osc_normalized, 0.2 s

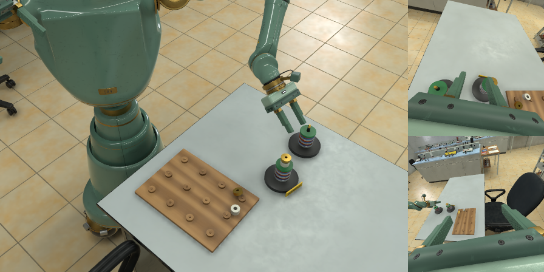R 411 -130 581, 59 65 -48, 75 -66 4, 110. L 406 557 189, 68 37 -64, 48 -88 0, 45. Base. Camera 1210 119 1106, -66 12 -74, 19 98 0

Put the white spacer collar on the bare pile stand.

[0.000, 0.000, 0.000, 0.000, 0.000, 0.000, -1.00, 0.115, -0.168, 0.003, 0.003, -0.004, -0.230, 0.17, 0.000, 0.000, 0.000]
